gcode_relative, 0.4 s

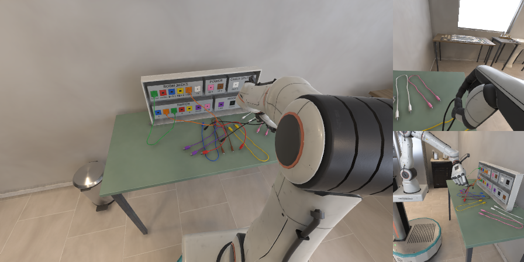R 593 -252 204, 45 -12 -88, -25 -97 0, 0, tips 25 57 155, 27 74 157, 9 64 89, -14 61 79, -31 59 72. Base. Camera 23 148 731, 71 -7 -70, -10 -100 0

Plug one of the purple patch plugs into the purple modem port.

G91 G1 X-1.6 Y-9.8 Z-1.5 A0.0 B0.0 C-0.3 S0.0
